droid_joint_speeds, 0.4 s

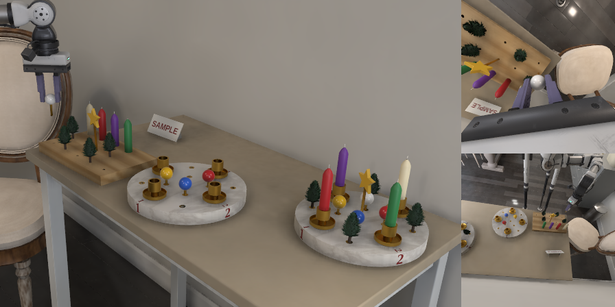R joints -87 99 79 125 77 93 102, 597 150 158, 2 -1 -100, -62 78 -2, 28. Torso joints 610. Base. Camera -251 -1058 575, 76 54 -37, 59 -80 5

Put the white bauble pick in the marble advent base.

[0.31, 0.22, -0.26, -0.07, -0.32, 0.10, -0.22, 1.00, 0.000, 0.000, 0.000, 0.000]
